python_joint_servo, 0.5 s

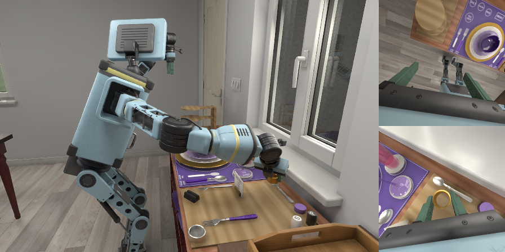R joints 93 67 -75 62 -66 56 -54, 602 -534 88, 46 35 -81, 61 -79 0, 40. L joints 159 50 -86 107 131 -115 68, 354 245 470, 0 0 -100, 0 -100 0, 110. Torso joints 414. Base. Camera 79 -1151 524, 27 92 -29, 96 -28 -1
right.servo_j([1.619, 1.172, -1.310, 1.085, -1.159, 0.980, -0.947])
right.gripper.move(0.040)
left.servo_j([2.781, 0.873, -1.497, 1.873, 2.288, -2.003, 1.184])
left.gripper.move(0.110)
torso.move(0.414)
base.move(0.000, 0.000, 0.000)

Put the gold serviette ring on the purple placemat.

right.servo_j([1.836, 1.211, -1.267, 1.251, -1.295, 1.179, -0.689])
right.gripper.move(0.032)
left.servo_j([2.783, 0.873, -1.496, 1.872, 2.288, -2.005, 1.184])
